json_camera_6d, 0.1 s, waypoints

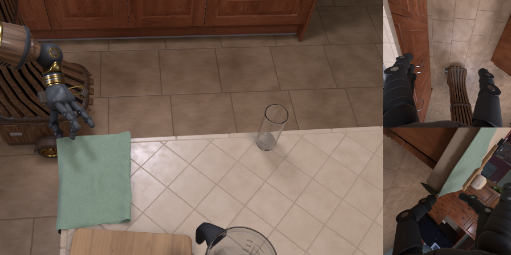R -356 23 1299, 22 98 -3, 70 -18 -69, 47, tips 0 -33 145, 23 102 129, 0 32 146, -23 103 129. L 33 -863 1670, -6 54 84, 10 84 -54, 126, tips 0 76 145, 23 -74 147, 0 -74 147, -23 -74 147. Camera 2036, 6 -54 -84
{"right": {"position": [-0.356, 0.023, 1.299], "rotation": [0.682, -0.129, 0.720, 0.699, -0.176, -0.693], "gripper": 0.047, "thumb": [0.000, -0.033, 0.145], "index": [0.023, 0.102, 0.129], "middle": [0.000, 0.032, 0.146], "ring": [-0.023, 0.103, 0.129]}, "left": {"position": [0.033, -0.863, 1.670], "rotation": [0.993, -0.046, 0.107, 0.097, 0.838, -0.537], "gripper": 0.126, "thumb": [0.000, 0.076, 0.145], "index": [0.023, -0.074, 0.147], "middle": [0.000, -0.074, 0.147], "ring": [-0.023, -0.074, 0.147]}}

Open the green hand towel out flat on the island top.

{"right": {"position": [-0.358, 0.024, 1.299], "rotation": [0.682, -0.128, 0.720, 0.700, -0.173, -0.693], "gripper": 0.047, "thumb": [0.000, -0.033, 0.145], "index": [0.023, 0.103, 0.129], "middle": [0.000, 0.032, 0.146], "ring": [-0.023, 0.103, 0.129]}, "left": {"position": [0.032, -0.862, 1.669], "rotation": [0.993, -0.047, 0.107, 0.098, 0.838, -0.537], "gripper": 0.126, "thumb": [0.000, 0.076, 0.145], "index": [0.023, -0.074, 0.147], "middle": [0.000, -0.074, 0.147], "ring": [-0.023, -0.074, 0.147]}}
